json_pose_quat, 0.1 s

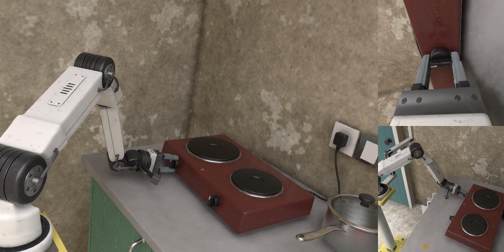R 643 265 45, 97 -15 -18, -18 1 -98, 33. Camera -20 -653 618, 57 74 -36, 81 -56 13
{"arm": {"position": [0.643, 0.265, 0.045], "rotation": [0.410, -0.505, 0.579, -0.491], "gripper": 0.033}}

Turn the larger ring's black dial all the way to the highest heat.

{"arm": {"rotation": [0.413, -0.463, 0.618, -0.482], "gripper": 0.023}}
